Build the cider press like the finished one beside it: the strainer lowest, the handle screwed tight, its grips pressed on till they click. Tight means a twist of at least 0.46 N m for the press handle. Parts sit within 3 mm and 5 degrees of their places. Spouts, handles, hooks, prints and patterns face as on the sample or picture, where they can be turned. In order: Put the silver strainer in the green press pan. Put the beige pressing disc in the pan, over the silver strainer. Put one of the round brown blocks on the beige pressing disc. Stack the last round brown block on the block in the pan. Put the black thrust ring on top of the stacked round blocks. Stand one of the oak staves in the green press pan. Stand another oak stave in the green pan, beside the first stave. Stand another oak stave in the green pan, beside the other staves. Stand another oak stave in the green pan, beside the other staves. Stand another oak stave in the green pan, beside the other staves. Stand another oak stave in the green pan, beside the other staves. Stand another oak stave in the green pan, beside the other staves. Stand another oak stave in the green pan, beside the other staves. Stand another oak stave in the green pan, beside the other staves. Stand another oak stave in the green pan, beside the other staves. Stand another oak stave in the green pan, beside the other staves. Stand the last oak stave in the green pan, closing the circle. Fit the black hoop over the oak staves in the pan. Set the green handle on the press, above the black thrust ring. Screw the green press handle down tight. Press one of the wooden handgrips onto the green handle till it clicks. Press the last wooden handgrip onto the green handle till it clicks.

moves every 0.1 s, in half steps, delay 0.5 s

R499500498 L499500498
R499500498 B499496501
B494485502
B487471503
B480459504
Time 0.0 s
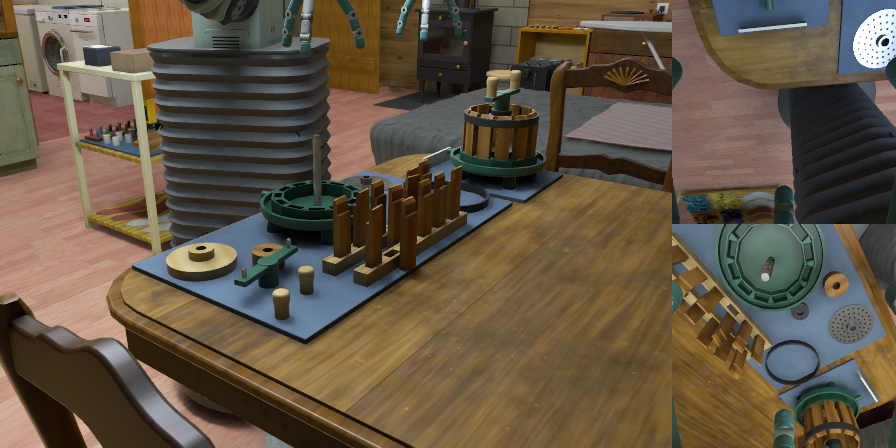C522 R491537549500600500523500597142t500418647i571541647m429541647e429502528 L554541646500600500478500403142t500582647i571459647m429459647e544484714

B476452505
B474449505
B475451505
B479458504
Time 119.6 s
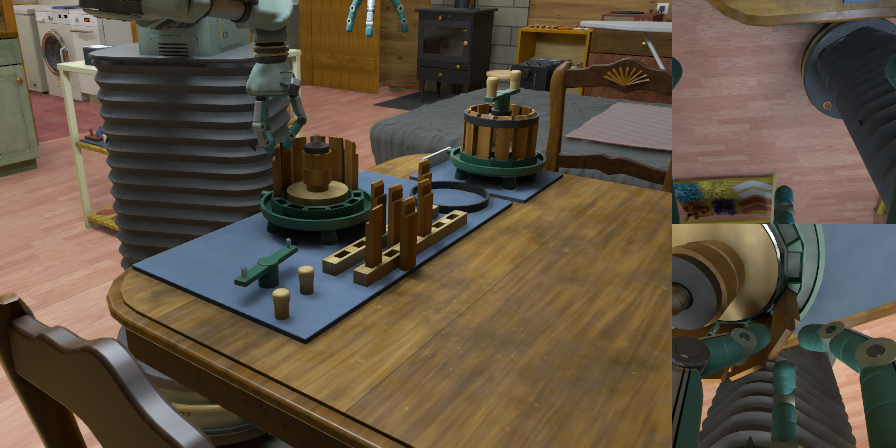C522 R471577541502600499400502498025t500480647i517511646m482510647e417509496 L523541670500600500480500402142t500582647i571459647m429459647e506485738

R575520397500532500500
R575526397499532498500
R575528397499532498500
R577528396499532498500
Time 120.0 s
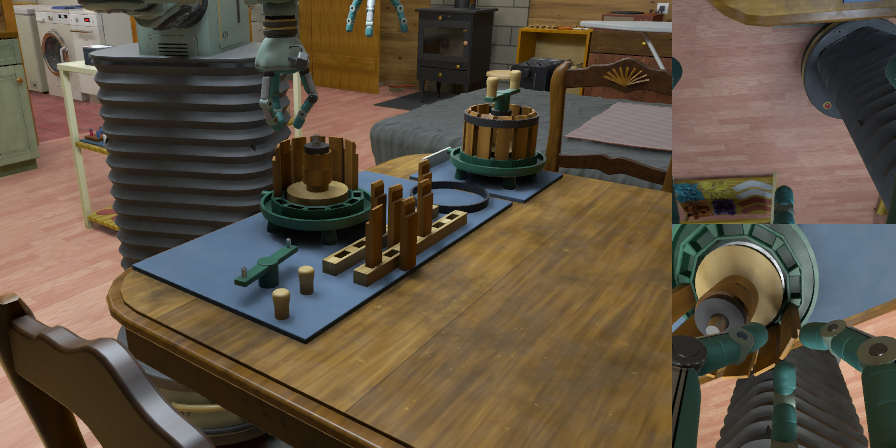C522 R479569530501600499401501511028t500478647i519511647m481511647e417507496 L523541670500600500480500402142t500582647i571459647m429459647e506485738

R577528396499532498500
R577528396499532498500
R576528398499532498500
R570532408499528498500
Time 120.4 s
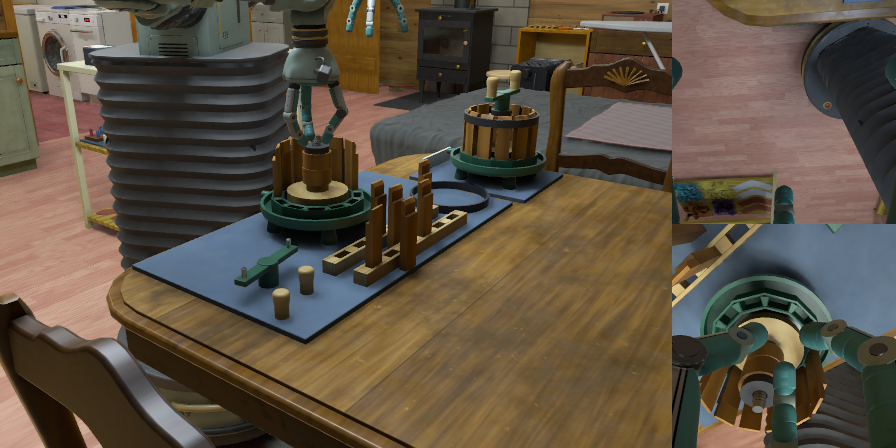C522 R491572515501600499404501527028t500478647i519511647m481511647e422507497 L523541670500600500480500402142t500582647i571459647m429459647e506485738

R556538426499522498500
R538536449499516498500
R518522472
hold
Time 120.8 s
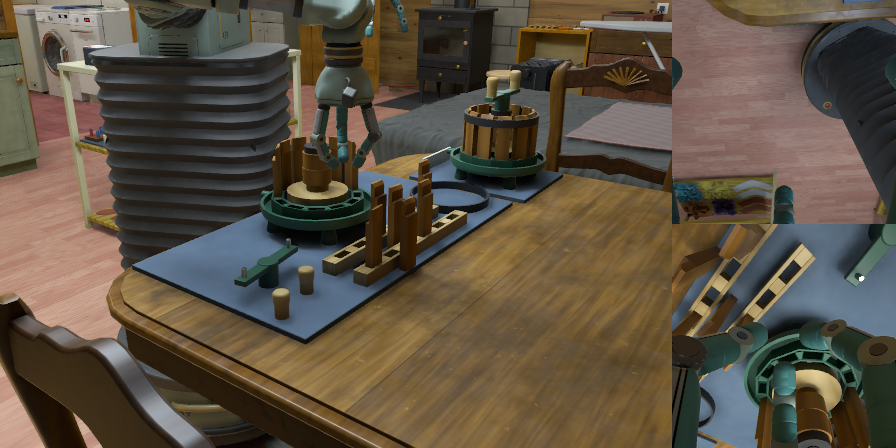C522 R506578494501600500412501547028t500478647i519511647m481511647e436508500 L523541670500600500480500402142t500582647i571459647m429459647e506485738

R499500498
hold
hold
hold
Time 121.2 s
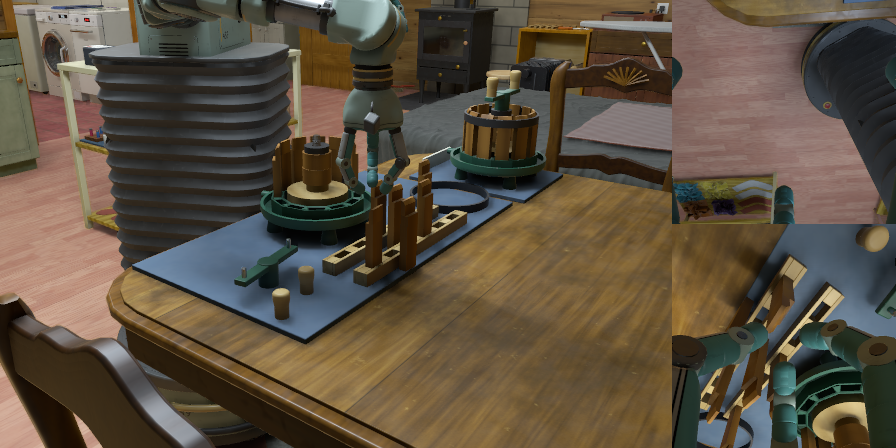C522 R514584484501600500417501556028t500478647i519511647m481511647e447511503 L524541670500600500480500402142t500582647i571459647m429459647e506485738

hold
R498506501
R498516501
R498532501
R498542501
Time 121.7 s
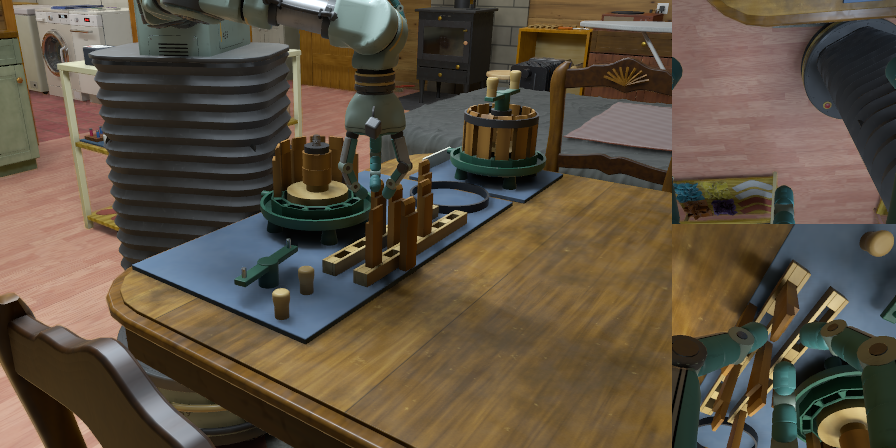C522 R515584484501600499418501557028t500478647i519511647m481511647e447511503 L523541670500600500480500402142t500582647i571459647m429459647e506485738

R498542501
R497534499
hold
hold
R496500502
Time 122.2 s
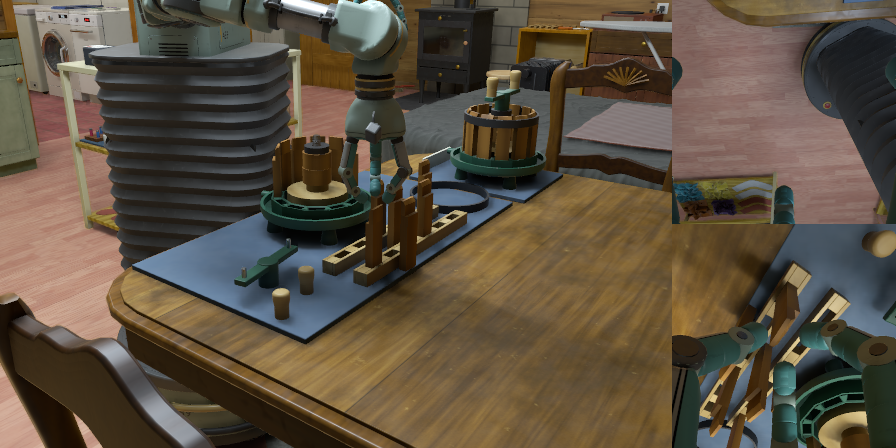C522 R515587484501600499418501557028t500478647i519511647m481511647e448513503 L523541670500600500480500402142t500582647i571459647m429459647e506485738

Rt500505500i496498500m504497500
Rt500506500m505497500
Ri496498500
Rt500506500i495497500m505497500
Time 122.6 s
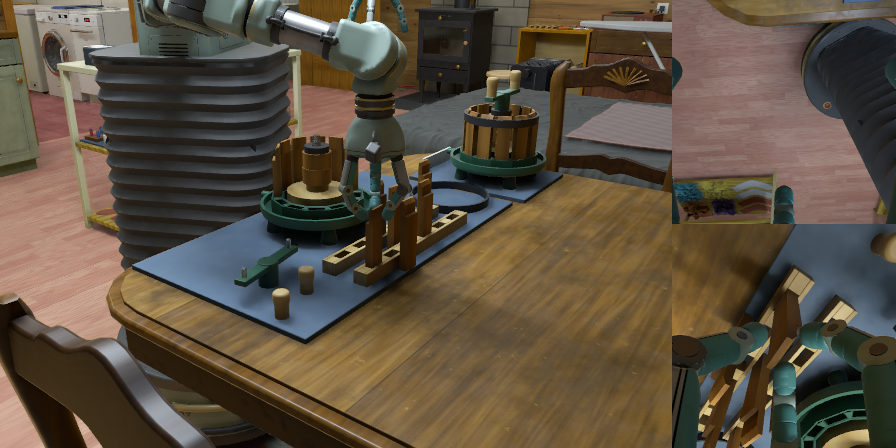C522 R515594484501600499418501557028t500478647i519511647m481511647e448516503 L523541670500600500480500402142t500582647i571459647m429459647e506485738

Rt500506500m505497500
Rt500506500i495497500m505497500
Rt500501499i499500499m506496499
Rt500500499i500500499m506496499
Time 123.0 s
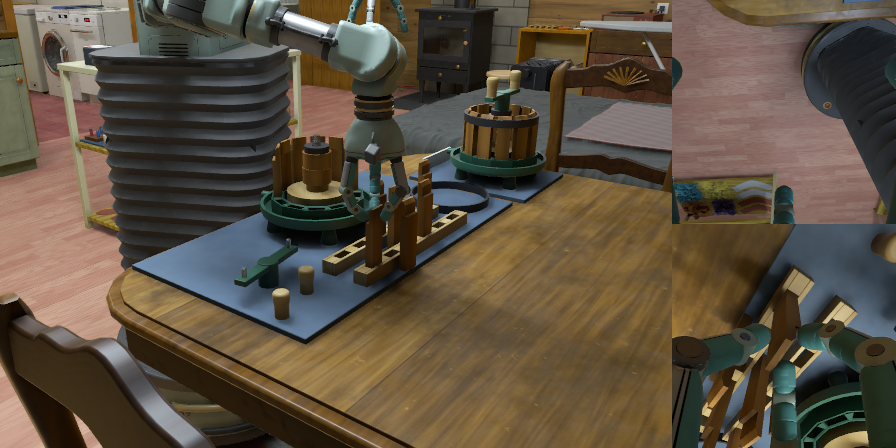C522 R514594484501600499418502557022t500481647i517509647m483510647e448516503 L523541670500600500480500402142t500582647i571459647m429459647e506485738

Rt500504498i497498498m503497498
Rt500517492i483489490m515490489
Rt500528484i470482478m527483477
Rt500534476i466478468m534478465
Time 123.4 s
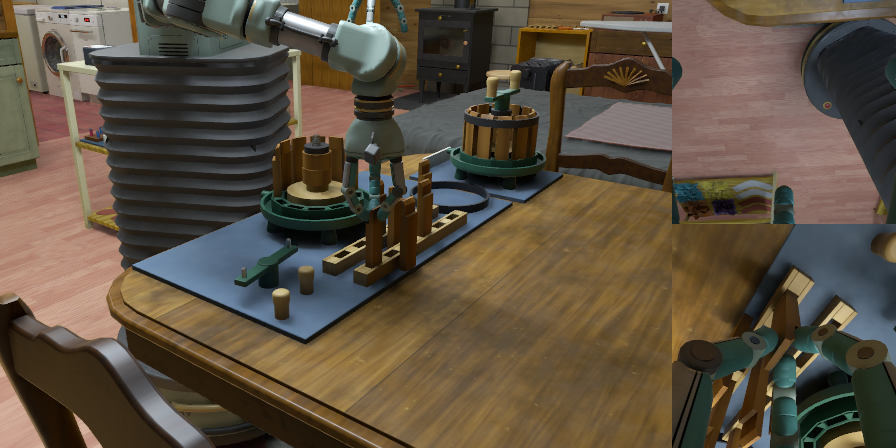C522 R514594484501600499418502557012t500487648i513508647m488508648e448516503 L523541670500600500480500402142t500582647i571459647m429459647e506485738

R498494501i471479471m531478468
R498482501i472478472m530477469
R498462501500498500500t500531477i470479470
R494438505500496500500t500531478
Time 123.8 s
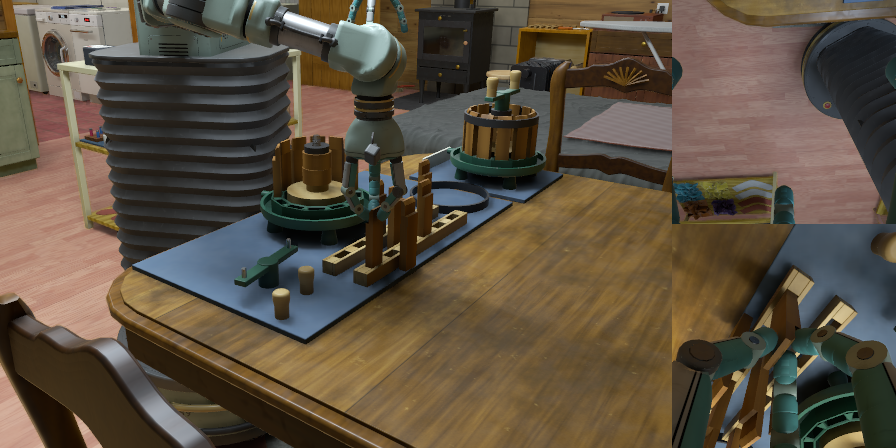C522 R514594484501600499418501557005t500488647i507507645m494507646e448516503 L523541670500600500480500402142t500582647i571459647m429459647e506485738

R488420512500490500500
R473426528500480500500e464456490
R459440544500470500500m532478467
R445458557500460500500
